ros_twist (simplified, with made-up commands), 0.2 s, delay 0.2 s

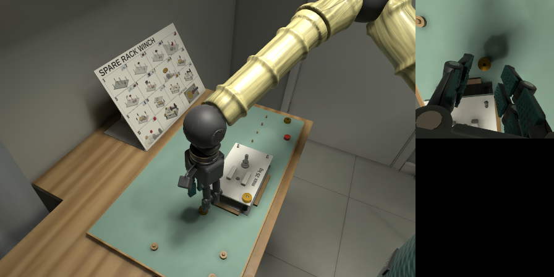R 601 127 98, 0 0 -100, 99 -12 0, 44. Camera 309 439 701, 49 -54 -69, -73 -69 2

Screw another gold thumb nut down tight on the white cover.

twist: {linear: {x: 0.001, y: 0.000, z: -0.104}, angular: {x: 0.00, y: 0.00, z: 0.00}}
gripper: {position: 0.037}
